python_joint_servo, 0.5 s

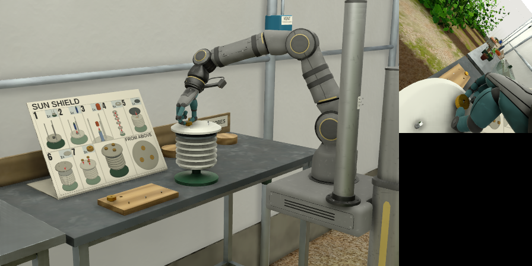R joints -11 18 12 89 35 65 -85, 431 255 1026, 0 0 -100, -8 100 0, 13, tips 14 20 91, 15 54 91, 5 36 62. Torso joints 516. Base. Camera -687 1350 1355, 68 -70 -22, -72 -70 0
arm.servo_j([-0.191, 0.321, 0.214, 1.559, 0.607, 1.132, -1.489])
arm.gripper.move(0.013)
arm.move_thumb(0.014, 0.020, 0.091)
arm.move_index(0.015, 0.054, 0.091)
arm.move_middle(0.005, 0.036, 0.062)
torso.move(0.516)
base.move(0.000, 0.000, 0.000)

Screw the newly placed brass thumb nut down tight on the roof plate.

arm.servo_j([-0.400, 0.026, 0.158, 1.924, 0.042, 0.557, -0.070])
arm.gripper.move(0.000)
arm.move_thumb(0.015, 0.027, 0.088)
arm.move_index(0.016, 0.046, 0.088)
arm.move_middle(0.005, 0.036, 0.056)
